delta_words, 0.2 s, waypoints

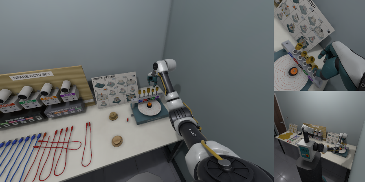R 117 447 642, 1 100 2, -60 -1 80, 19, tips 15 23 124, 15 71 125, 6 43 74, -9 40 66, -22 39 59. Base. Camera 736, 0 62 78, 100 0 0

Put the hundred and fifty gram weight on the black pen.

R right 30 up 23 near 28 tipaway 0 open 1t500501500i500499500m500500499r500500499l500500500 B500500500
